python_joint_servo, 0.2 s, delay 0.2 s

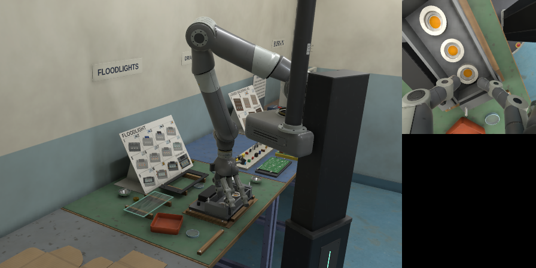R joints -50 60 -15 141 135 26 82, 276 135 87, -3 -1 -100, -99 16 3, 30, tips 0 -28 176, 30 124 157, 0 25 178, -30 126 156. Torso joints 989. Base. Camera -852 1114 830, 76 -57 -31, -59 -81 4
arm.servo_j([-0.873, 1.039, -0.262, 2.454, 2.353, 0.445, 1.423])
arm.gripper.move(0.030)
arm.move_thumb(0.000, -0.028, 0.176)
arm.move_index(0.030, 0.124, 0.157)
arm.move_middle(0.000, 0.025, 0.178)
arm.move_ring(-0.030, 0.126, 0.156)
torso.move(0.989)
base.move(0.000, 0.000, 0.000)

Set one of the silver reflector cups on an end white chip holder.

arm.servo_j([-0.736, 0.951, -0.343, 2.519, 2.216, 0.454, 1.347])
arm.gripper.move(0.041)
arm.move_thumb(0.000, -0.033, 0.176)
arm.move_index(0.030, 0.125, 0.156)
arm.move_middle(0.000, 0.031, 0.178)
arm.move_ring(-0.030, 0.124, 0.157)
